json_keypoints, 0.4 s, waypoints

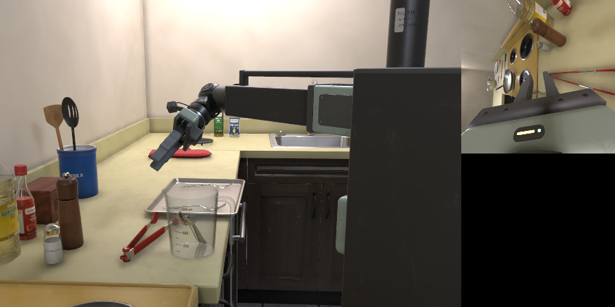R -111 741 195, -82 -15 -55, 34 64 -68, 26. Camera -654 -128 410, 66 73 -19, 74 -67 0
{"arm": {"points": [-12.2, 759.2, 261.2, -118.8, 726.5, 211.1, -103.0, 756.4, 179.3]}}

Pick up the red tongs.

{"arm": {"points": [-22.8, 772.4, 257.4, -113.8, 718.4, 196.1, -116.2, 761.6, 179.2]}}
